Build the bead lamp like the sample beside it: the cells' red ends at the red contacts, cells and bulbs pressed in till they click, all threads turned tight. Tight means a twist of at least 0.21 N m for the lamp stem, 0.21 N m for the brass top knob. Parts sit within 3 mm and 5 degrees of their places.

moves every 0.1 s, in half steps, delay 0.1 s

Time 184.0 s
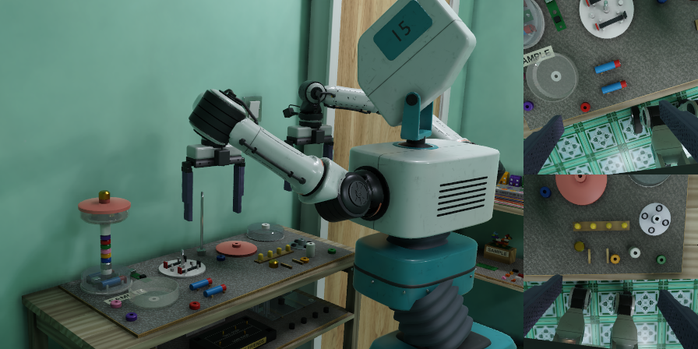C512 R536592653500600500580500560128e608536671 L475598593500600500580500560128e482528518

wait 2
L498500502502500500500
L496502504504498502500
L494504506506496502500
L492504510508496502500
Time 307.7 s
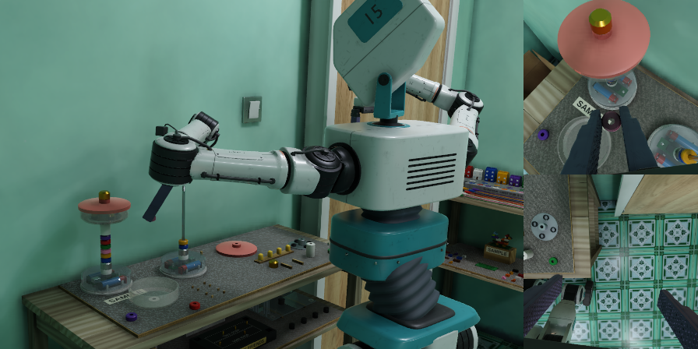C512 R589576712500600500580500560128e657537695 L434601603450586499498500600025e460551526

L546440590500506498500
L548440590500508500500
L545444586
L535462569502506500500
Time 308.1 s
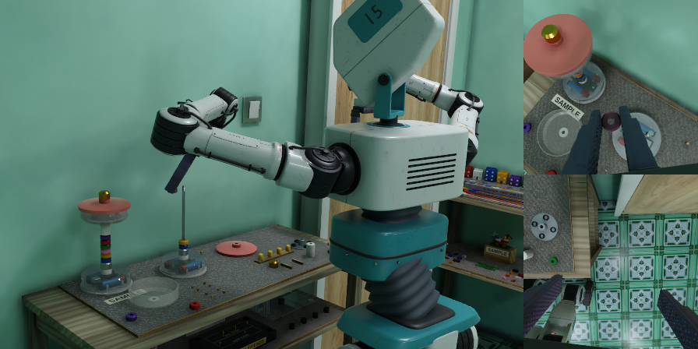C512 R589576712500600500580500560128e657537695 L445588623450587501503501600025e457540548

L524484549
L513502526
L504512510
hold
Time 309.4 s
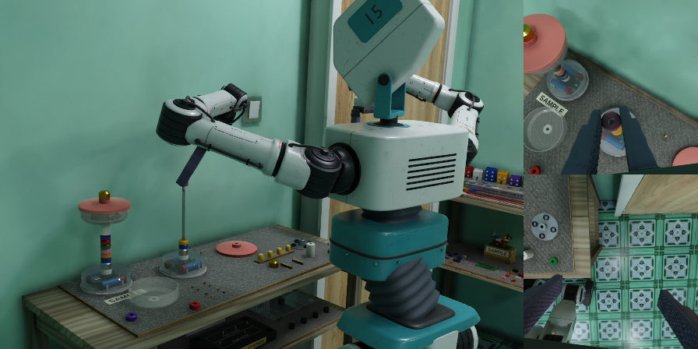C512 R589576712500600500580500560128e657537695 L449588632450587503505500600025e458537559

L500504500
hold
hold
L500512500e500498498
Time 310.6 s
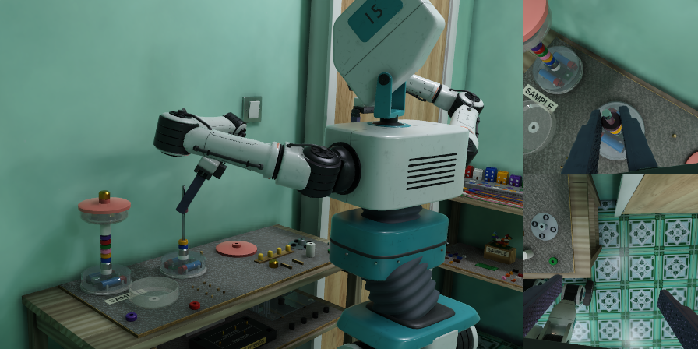C512 R590576712500600500580500560128e657537695 L449608632450587503505500600024e456544560

L500558500
L500554500
L500548500500502500512
L500532500
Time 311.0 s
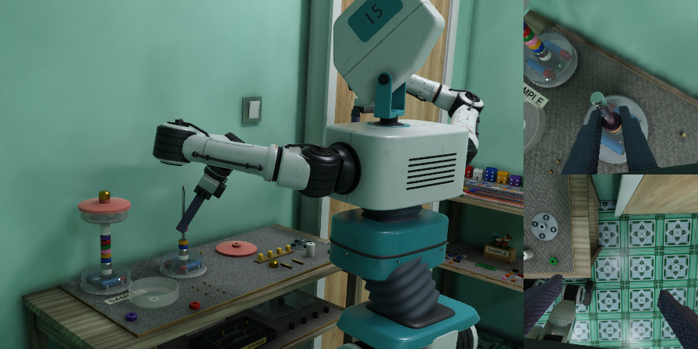C512 R589576712500600500580500560128e657537695 L449621632450587503505500600024e456549561

L500516500500500500500
L500506500
hold
hold
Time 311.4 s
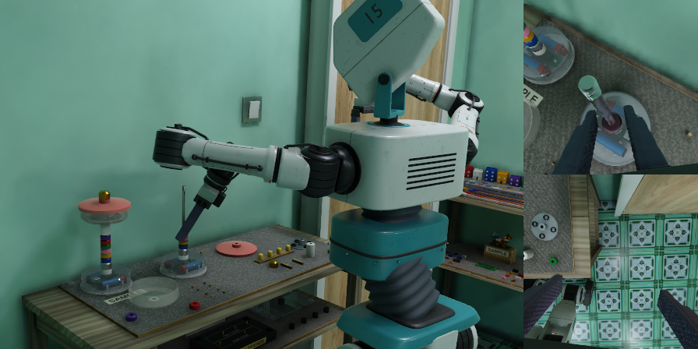C512 R589576712500600500580500560128e657537695 L449626632450587503506500600036e455551562

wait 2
L512500500
L526500499
L552502504500508500500
L576502511500518500500e505494530
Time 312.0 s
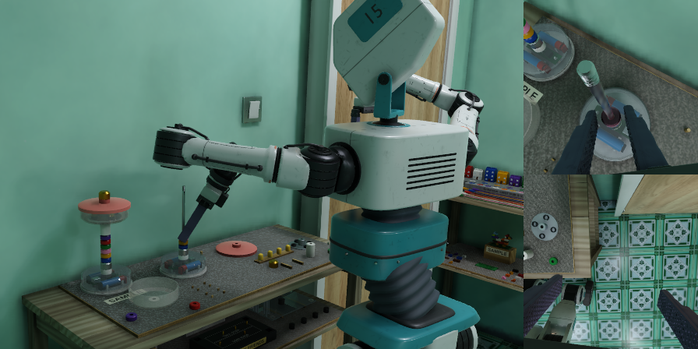C512 R589576712500600500580500560128e657537695 L451626632450587503506500600036e455551563

L597502520500530500500e508490540
L609504528500540500506e512492552
L615506533500546500500
L619506535500550498500
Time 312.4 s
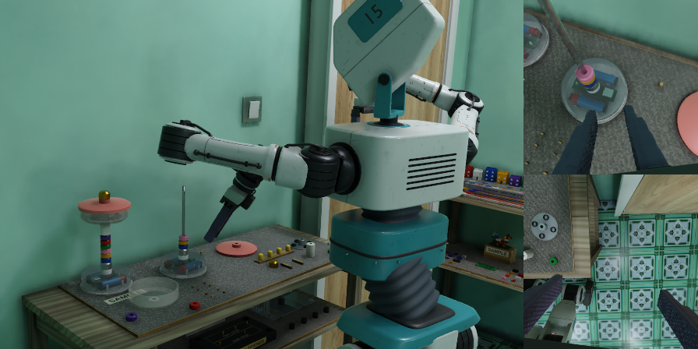C512 R589576712500600500580500560128e657537695 L472626636451586514527500596036e457550572

L621506533500550498500
L619506535500550498500
L620506539500550498500
L616508543500550500500
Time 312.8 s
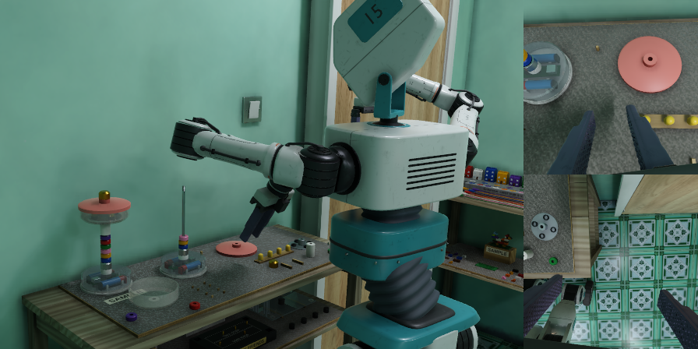C512 R589576712500600500580500560128e657537695 L499628644460586531561500579042e462550587

L612510554500550500500
L609512564500548498500e549502566
L607514568500548498500
L605514570500550500500
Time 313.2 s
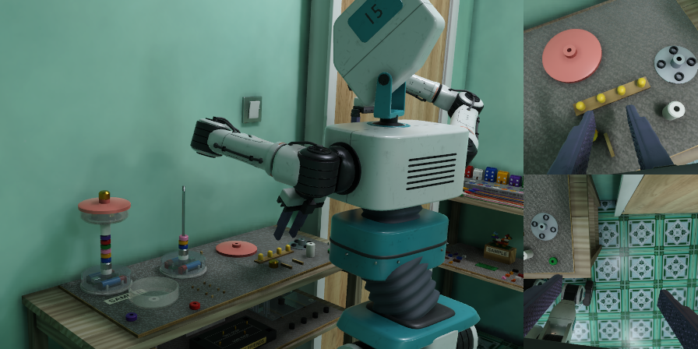C512 R589576712500600500580500560128e657537695 L524630656474587543586501551042e473551604

L603514570500550498500
L601514568500550498500
L593516562502546498500
L578520553502538498500
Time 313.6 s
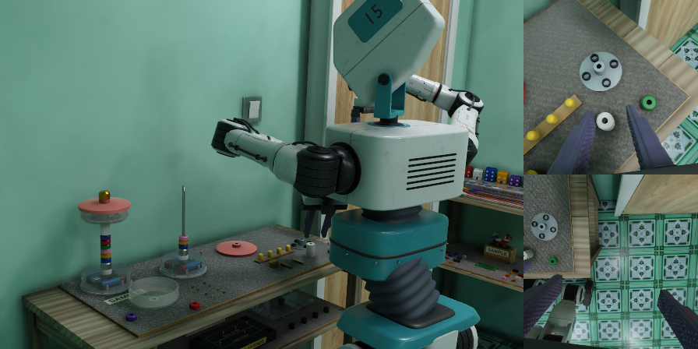C512 R589576712500600500580500560128e657537695 L547633671492587549599501515042e484553615

L549520534502524498500
L523516517502512500500
L506510508
hold
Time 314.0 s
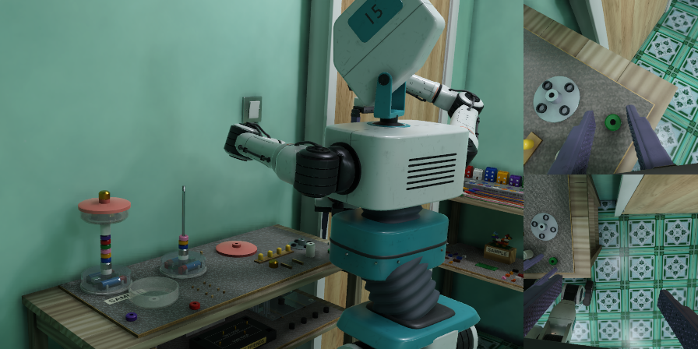C512 R589576712500600500580500560128e657537695 L560637679502587550600501494042e491556620

hold
hold
hold
hold
L498508500
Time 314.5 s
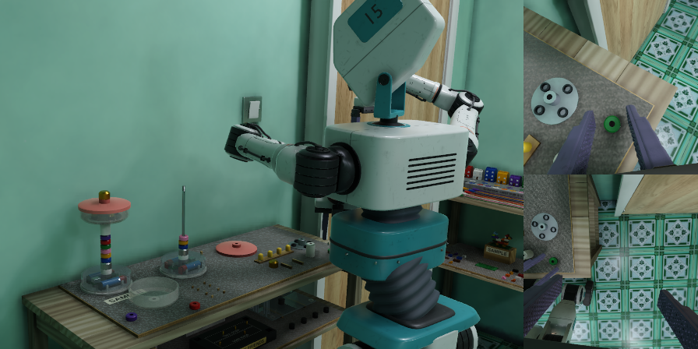C512 R589576712500600500580500560128e657537695 L560638679503586550600500494042e491556620

L498518500
L498532502
L498542502
L500538500
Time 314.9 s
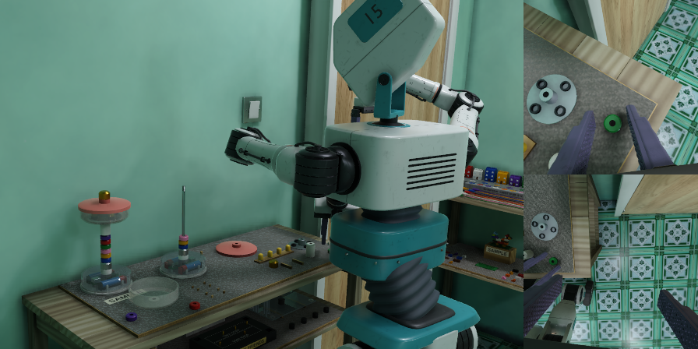C512 R589576712500600500580500560128e657537695 L559643679502586550600501494042e491559620

L500526500
L500514500
hold
hold
